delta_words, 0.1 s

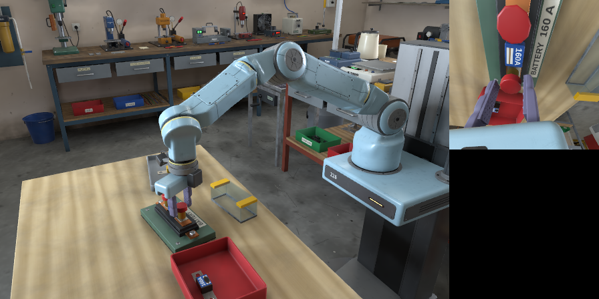R -103 468 722, 0 100 0, 57 0 82, 40. Base. Camera 1399, -1 42 91, 100 2 0

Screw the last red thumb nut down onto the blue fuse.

R left 4 down 1 near 2 ccw 8 close 40 B500500500
